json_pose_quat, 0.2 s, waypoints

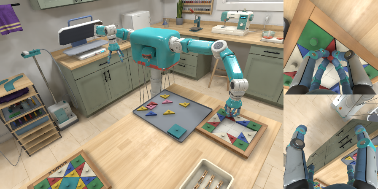R 417 -40 297, 0 0 -100, 0 100 0, 126, tips 0 -73 123, 72 0 123, 0 72 123, -72 0 123. L 228 791 38, 0 -1 -100, -98 21 0, 12, tips 0 12 122, 13 0 123, 0 -13 123, -12 0 123. Base. Camera 1126 976 766, -56 -61 -56, -69 72 -10
{"right": {"position": [0.417, -0.040, 0.297], "rotation": [0.001, -0.001, -1.000, 0.000], "gripper": 0.126, "thumb": [0.000, -0.073, 0.123], "index": [0.072, 0.000, 0.123], "middle": [0.000, 0.072, 0.123], "ring": [-0.072, 0.000, 0.123]}, "left": {"position": [0.228, 0.791, 0.038], "rotation": [0.001, 0.630, -0.777, 0.003], "gripper": 0.012, "thumb": [0.000, 0.012, 0.122], "index": [0.013, 0.000, 0.123], "middle": [0.000, -0.013, 0.123], "ring": [-0.012, 0.000, 0.123]}, "base": [0.000, 0.000, 0.000]}

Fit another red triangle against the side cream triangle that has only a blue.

{"right": {"position": [0.418, -0.040, 0.297]}, "left": {"position": [0.230, 0.773, 0.067], "rotation": [0.001, 0.580, -0.815, 0.003], "gripper": 0.024, "thumb": [0.000, 0.018, 0.122], "index": [0.018, 0.000, 0.123], "middle": [0.000, -0.018, 0.122], "ring": [-0.019, 0.000, 0.123]}}
